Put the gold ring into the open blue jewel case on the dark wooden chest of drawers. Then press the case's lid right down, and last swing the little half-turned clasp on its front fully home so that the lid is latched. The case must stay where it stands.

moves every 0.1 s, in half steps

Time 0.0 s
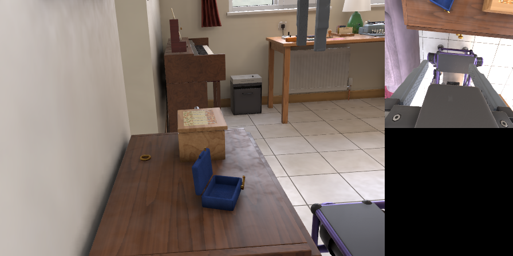C520 R552521410499600499496501600080e635435430

R500500500500500500470
R488506505500504502500
R469514512502508504500
R445526523504514506500
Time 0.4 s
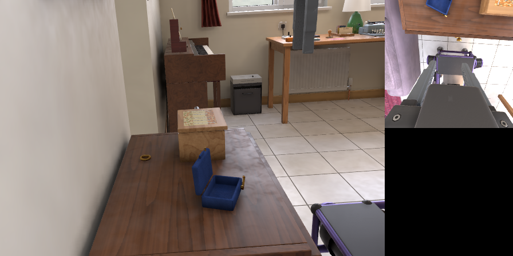C520 R548523412497600500500500600050e633435430

R424534532504520508500
R414540538503522510500
R410542540503524510500
R408542539503524512500
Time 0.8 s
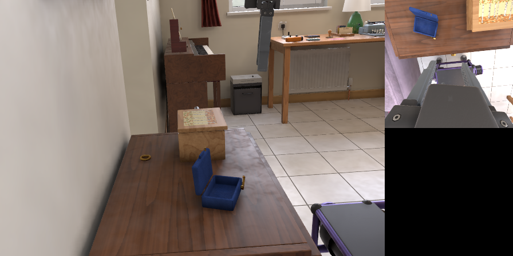C520 R529532419491600504517498599050e619440428

R406542541505524512500
R408540539505524512500
R408542539505524512500
R406542539505524512500
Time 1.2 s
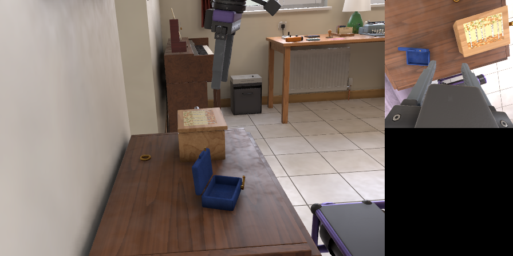C520 R509541428485598509535497594050e604448426

R408542539505524512500
R408542539503524512500
R408540539503524512500
R412542540505526514500
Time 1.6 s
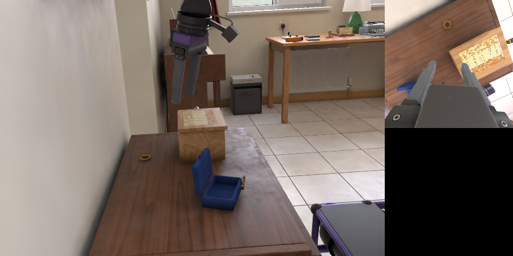C520 R489550436479597515551497586050e588461425

R418546536505528514500
R426548532505526514500
R434554529505520510500
R443562523504512506500
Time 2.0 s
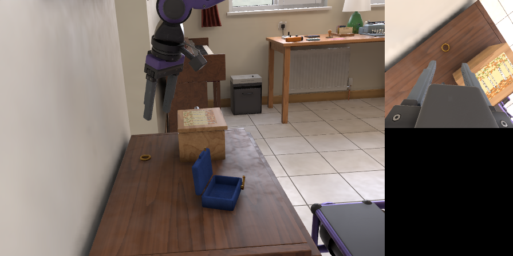C520 R476559442476594522565499576050e576477424

R447574521
R457580518
R467584512
R478572507
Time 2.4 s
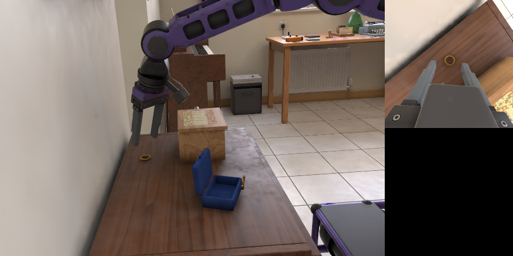C520 R466578446475594523566499575050e568496427

R486554505
R492532504
R498514502500500502500
R500502500
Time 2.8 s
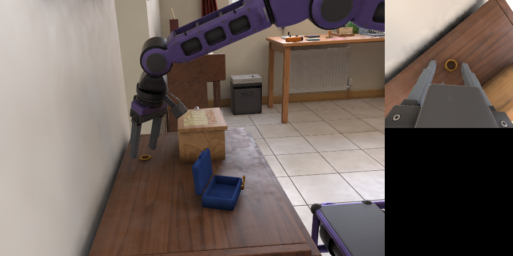C520 R465584447475594523566500575050e566503428

hold
hold
R500502502
R500506504
R500508508
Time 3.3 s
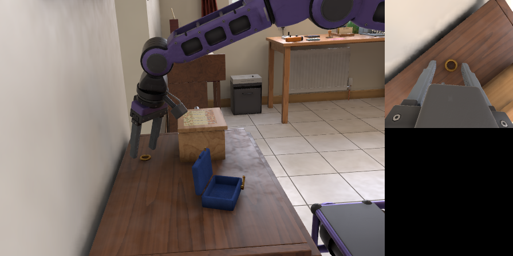C520 R464584447474594523566500575050e566503428

R500508508
R500508508
R498510506
R498510504
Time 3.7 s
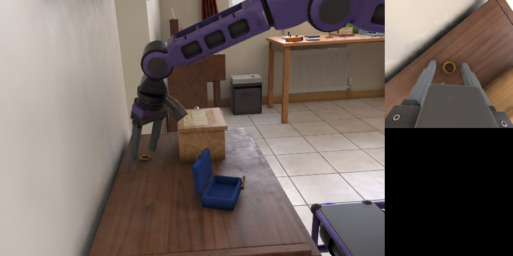C520 R464586449474594523566500575050e565504429

R500510502
R502510500
R502512500
R500512500
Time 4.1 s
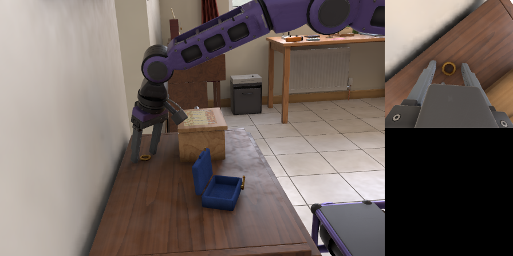C520 R464588449474594523566500575050e565505429

R500500500
hold
hold
hold
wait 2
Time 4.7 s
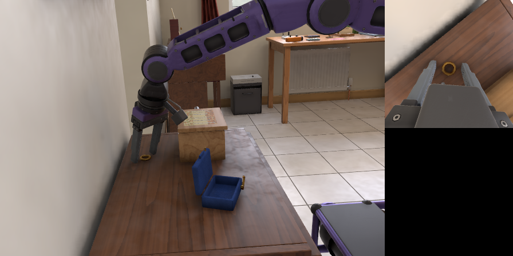C520 R464588449474594523566500575050e565505429

R500500500500500500473
R502500502
hold
R500496500
